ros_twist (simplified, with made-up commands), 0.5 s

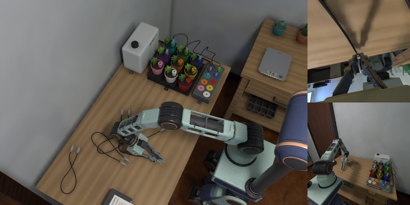R 378 151 48, -73 -8 -68, 11 -99 0, 12. Base. Camera 179 608 1511, 22 -44 -87, -89 -46 0

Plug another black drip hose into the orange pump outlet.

twist: {linear: {x: 0.149, y: 0.007, z: 0.252}, angular: {x: 0.15, y: -0.68, z: 0.06}}
gripper: {position: 0.000}
cmd_vel: {linear: {x: 0.000, y: 0.000}, angular: {z: 0.000}}
